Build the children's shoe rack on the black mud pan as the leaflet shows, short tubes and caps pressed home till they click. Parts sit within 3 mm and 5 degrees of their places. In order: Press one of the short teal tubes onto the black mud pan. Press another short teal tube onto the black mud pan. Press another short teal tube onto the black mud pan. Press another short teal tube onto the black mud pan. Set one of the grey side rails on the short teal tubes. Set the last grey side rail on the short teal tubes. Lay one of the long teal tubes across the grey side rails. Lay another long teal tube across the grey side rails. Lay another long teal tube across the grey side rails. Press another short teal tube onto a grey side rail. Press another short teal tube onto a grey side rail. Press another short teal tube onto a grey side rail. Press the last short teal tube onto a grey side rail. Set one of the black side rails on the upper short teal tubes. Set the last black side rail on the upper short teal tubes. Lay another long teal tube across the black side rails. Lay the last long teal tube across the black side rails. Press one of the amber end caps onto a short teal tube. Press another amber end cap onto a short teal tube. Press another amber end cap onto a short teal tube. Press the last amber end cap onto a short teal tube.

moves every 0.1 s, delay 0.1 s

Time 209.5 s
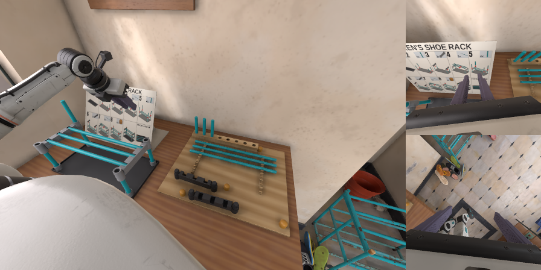C540 R617581202500600500525500403128e595519130 L427588399512582556598499480027e384554298 E540540

L553510503502507499500
L553510504502507498500
L553509505502506498500
L552509506502506499500
L553509507502506499500
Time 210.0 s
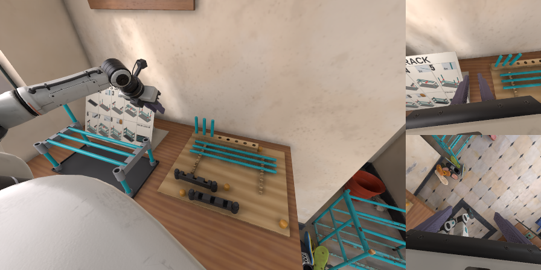C540 R617581202500600500525500403128e595519130 L457593401520580557595499469027e390545310 E540540

L553509507502506499500
L552509508502506499500
L551509509503506499500
L551509509503506499500
L551509510502506499500
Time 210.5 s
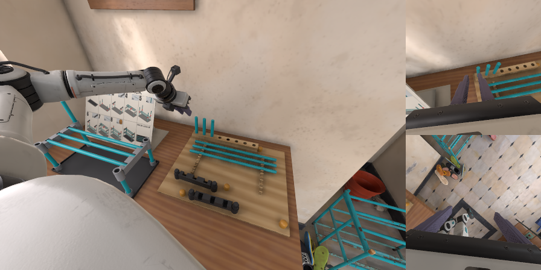C540 R617581202500600500525500403128e595519130 L486599405527577557591499458027e405534325 E540540

L549508511502506499500
L543508510502505499500
L535507508502504499500
L526507506502504500500
L518508505
